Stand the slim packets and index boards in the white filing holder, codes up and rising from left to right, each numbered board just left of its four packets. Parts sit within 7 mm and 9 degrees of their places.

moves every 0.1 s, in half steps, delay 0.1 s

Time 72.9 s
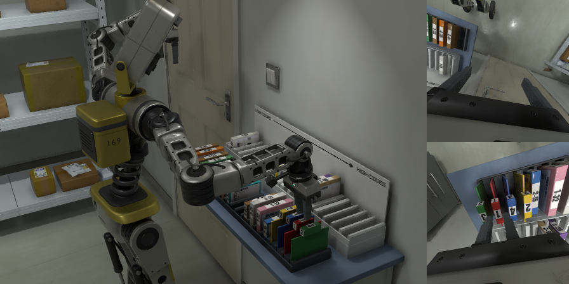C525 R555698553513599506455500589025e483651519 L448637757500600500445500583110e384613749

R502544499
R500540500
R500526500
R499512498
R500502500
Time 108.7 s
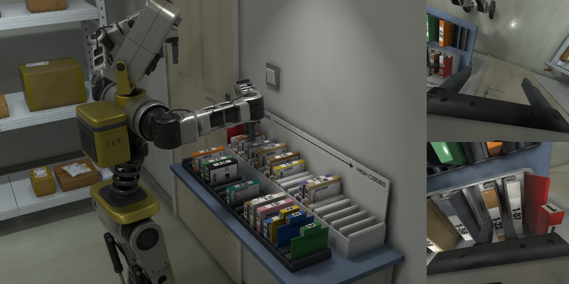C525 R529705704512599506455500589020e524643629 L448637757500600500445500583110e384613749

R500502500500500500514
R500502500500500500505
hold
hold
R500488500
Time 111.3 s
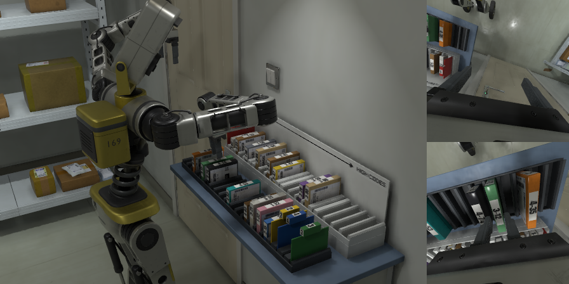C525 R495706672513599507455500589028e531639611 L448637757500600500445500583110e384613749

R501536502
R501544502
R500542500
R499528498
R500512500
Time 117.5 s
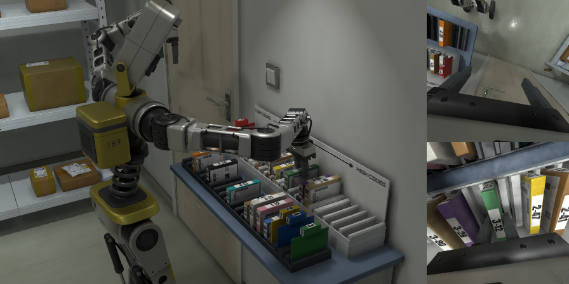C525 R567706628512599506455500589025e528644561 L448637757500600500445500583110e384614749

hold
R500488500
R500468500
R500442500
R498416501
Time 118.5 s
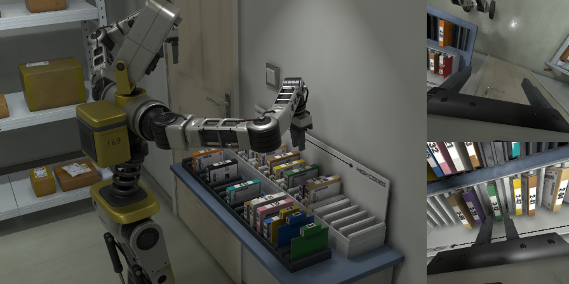C525 R562679628513599506455500589025e528636560 L448637757500600500445500583110e384613749

R422536502
R411552501
R407556500
R407554500
R407554500
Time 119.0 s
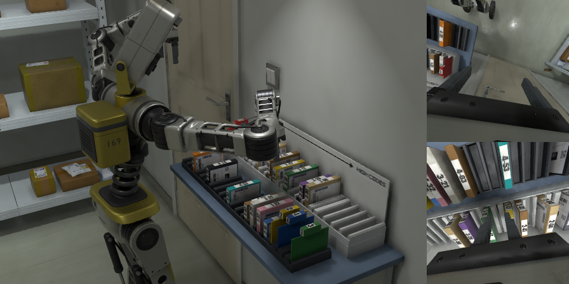C525 R537692628513599506455500589029e524640553 L448637757500600500445500583110e384613749

R409558502
R413560501e505514509
R432558502e507512512
R463550502
R485534500
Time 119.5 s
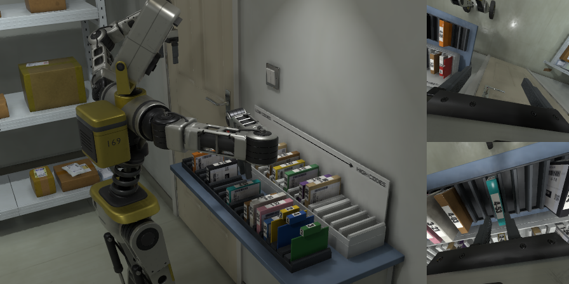C525 R518707628513599506455500589029e526644555 L448637757500600500445500583110e384613749

R496514499
hold
hold
R502518499
R502536499
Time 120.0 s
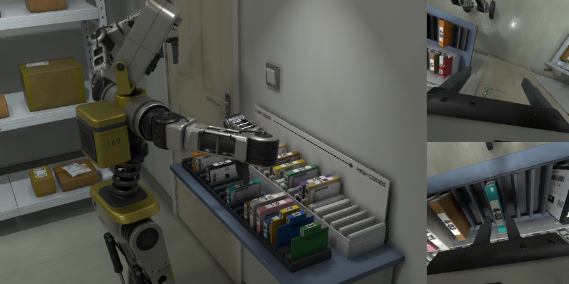C525 R517710628513599506455500589029e526646555 L448637757500600500445500583110e384613749

R500542500
R500538500
R501524502
R500512500
hold
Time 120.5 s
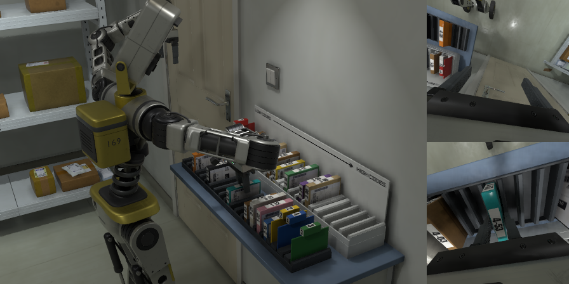C525 R517718628513599506455500589029e526649556 L448637757500600500445500583110e384613749

hold
R500500500500500500471
hold
hold
hold
R500496500
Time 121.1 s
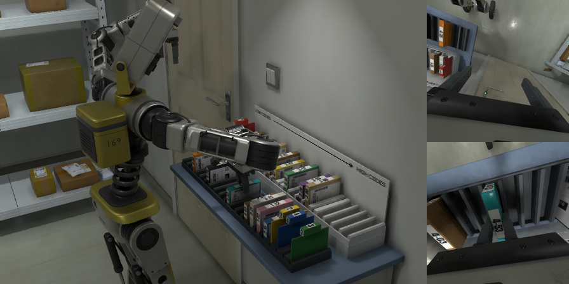C525 R517719628513599506455500589021e526649556 L448637757500600500445500583110e384613749

R500478500
R500454500
R500426500
R501404502
R500394500e497456495
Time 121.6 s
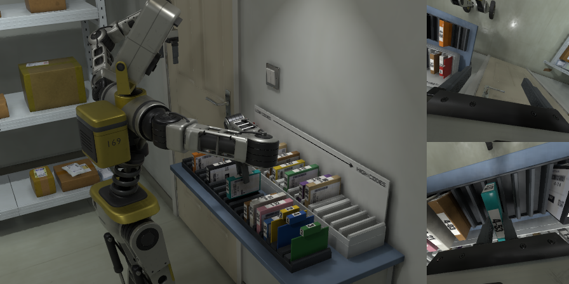C525 R517703628513599507455500589021e525644554 L448637757500600500445500583110e384613749

R500396500
R500418500
R500444500
R500472500
R501492502
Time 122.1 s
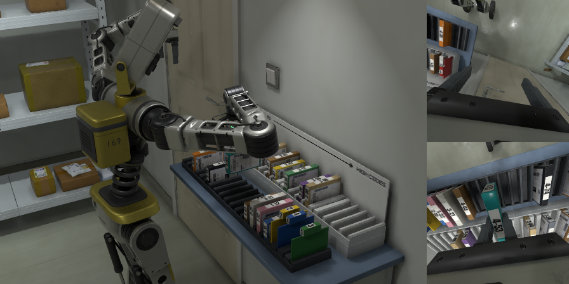C525 R517685628513599506455500589021e525637554 L448637757500600500445500583110e384613749

hold
hold
R514498490
R529494478
R553490459
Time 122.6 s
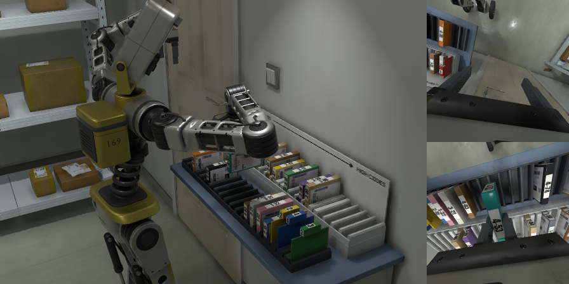C525 R520684626512599506455500589021e523637552 L448637757500600500445500583110e384613749

R572488443
R582488436
R584486436
R584484436
R586486433
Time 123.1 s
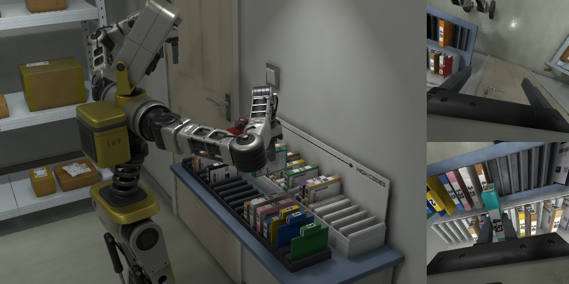C525 R542680610512599507455500589021e514640539 L448637757500600500445500583110e384613749

R586486433
R586484435
R586484435
R586486435
R586486435e507490511
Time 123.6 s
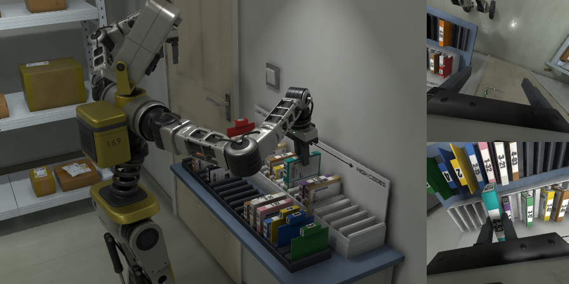C525 R566676592512599507455499589021e512641537 L448637757500600500445500583110e384613749

R586486435
R587488437
R585496438
R578514444
R568538451
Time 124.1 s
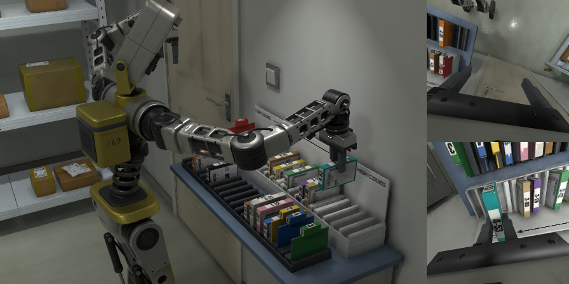C525 R588676575512599507455499589021e518639543 L448637757500600500445500583110e384613749

R551566466
R536586478
R518594491
R508594498
R502582499e499514498
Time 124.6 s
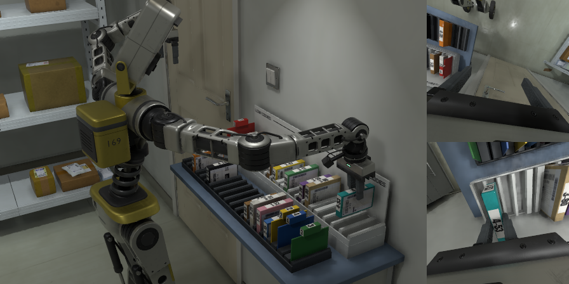C525 R596695569512599506455500589021e520643546 L448637757500600500445500583110e384613749

R501566502
R499544502
R498526501
R500510500
R500502500
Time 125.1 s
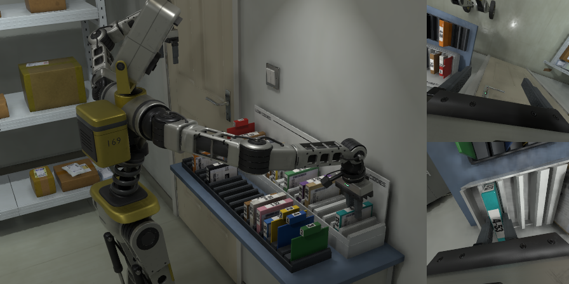C525 R597709569513599506455500589021e521646547 L448637757500600500445500583110e384613749

hold
hold
R500500500500500500514
R500500500500500500504
hold
hold
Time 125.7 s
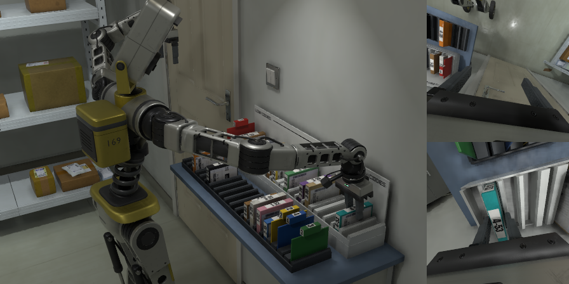C525 R597709569513599506455500589024e521646547 L448637757500600500445500583110e384613749

R500490500
R500474500
R500448500
R498422501
R492406500
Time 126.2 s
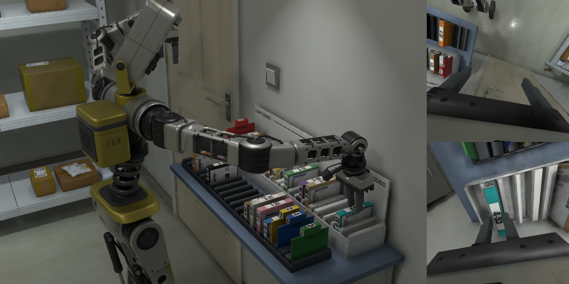C525 R596698569513599506455500589025e520644546 L448637757500600500445500583110e384613749

R485404500
R475420500
R461446500
R444478499
R425506497
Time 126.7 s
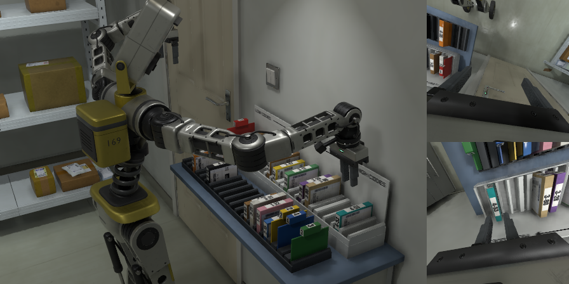C525 R587680569513599506455501589025e515641540 L448637757500600500445500583110e384613749

R412522497
R406528496
R402530497e429516451
R401530500e428522455 Le500504500
R404532499
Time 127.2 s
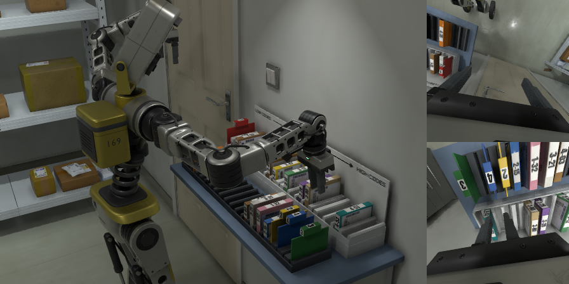C525 R565686568513599506455501589025e500644527 L448637757500600500445500583110e384613749

R413536499
R432542500
R463538502
R487530499
R498514499
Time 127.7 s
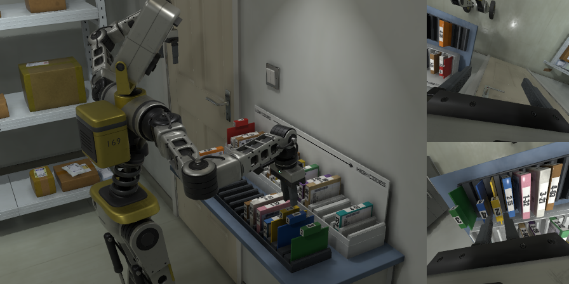C525 R548696568513599506455500589025e484647520 L448637757500600500445500583110e384614749

hold
hold
R500518500
R502536501
R502544501
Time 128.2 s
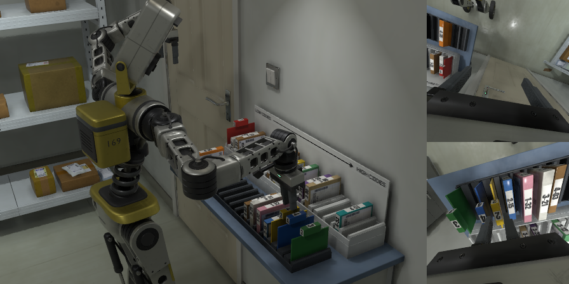C525 R548701568513599506455500589025e484647519 L448637757500600500445500583110e384614749

R500540500
R500526500
R500510500
hold
hold
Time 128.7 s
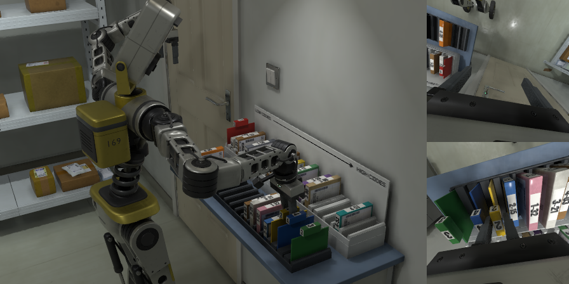C525 R548706568513599506455500589025e485646520 L448637757500600500445500583110e384614749

R500500500500500500475
hold
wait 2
R500498500
R500484500
R500466500e498510501
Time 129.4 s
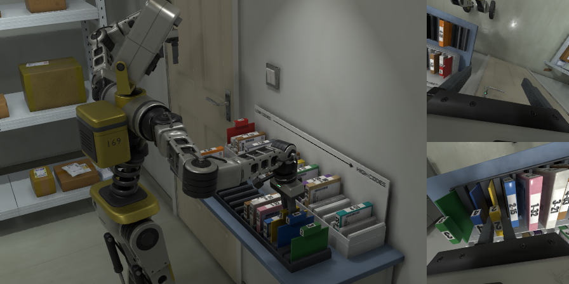C525 R548706568513599506455500589017e484646520 L448637757500600500445500583110e384614749

R500440500
R500420500
R500410500
R501408502
R501408502
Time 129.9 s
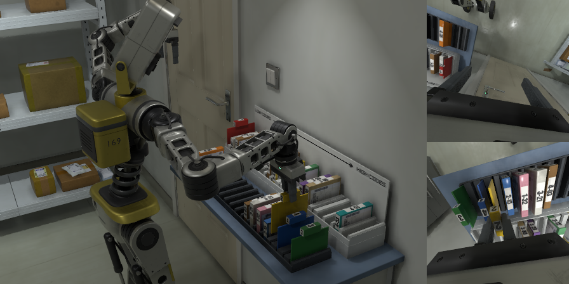C525 R548687568513599506455500589017e486647520 L448637757500600500445500583110e384613749

R500414500
R500436500
R500458500
R500480500
R500494500
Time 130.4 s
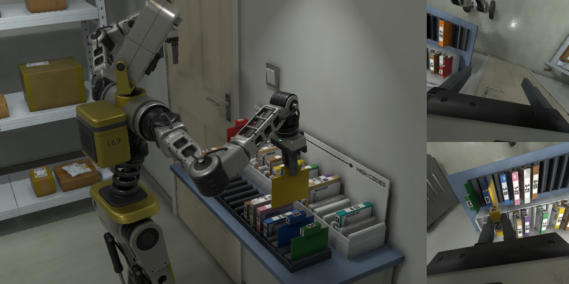C525 R548669568513599506455500589017e491645522 L448637757500600500445500583110e384613749

hold
hold
R500498516
R500496537
R497494567
R496492592
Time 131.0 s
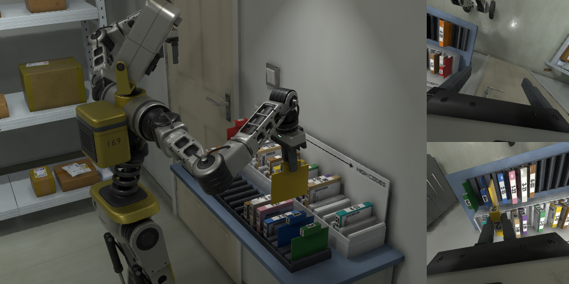C525 R548669571513599506455500589017e493645523 L448637757500600500445500583110e384613749

R495490605
R496490607
R496490609
R496490609e568474567
R494490609e562472570
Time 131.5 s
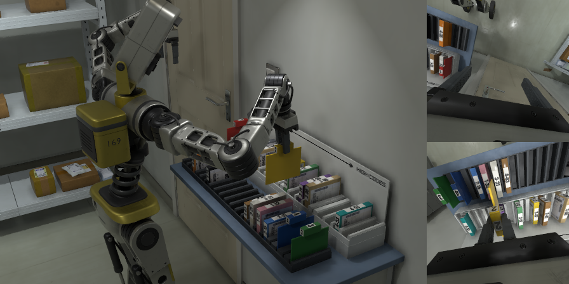C525 R546666602513599506455501589017e515639539 L448637757500600500445500583110e384613749

R494490609502500499500e558472576
R496492609
R496490609
R496490607
R496490607
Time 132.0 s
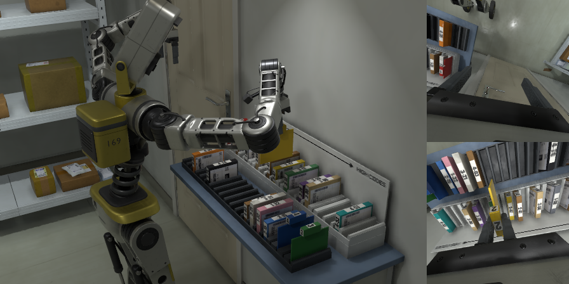C525 R544663631512599506455500589017e528632563 L448637757500600500445500583110e384613749

R496490607
R494490609e517474601
R494494609
R496502607
R497522596
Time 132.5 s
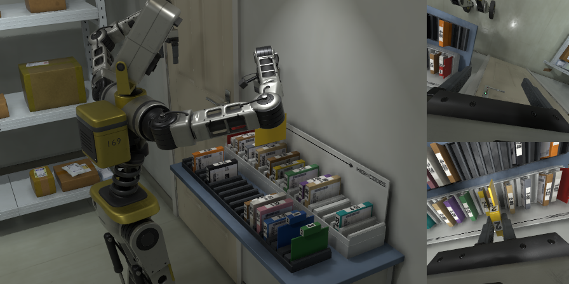C525 R542661661512599506455500589017e532627591 L448637757500600500445500583110e384614749

R497542582
R500568560
R500588539
R501596518e505540511
R500594506e505540497
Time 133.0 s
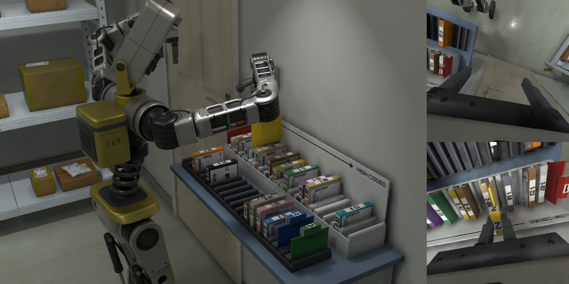C525 R542678678513599506455500589017e533635604 L448637757500600500445500583110e384613749

R500580500e504534493
R499566498
R500544500
R500526500
R500512500
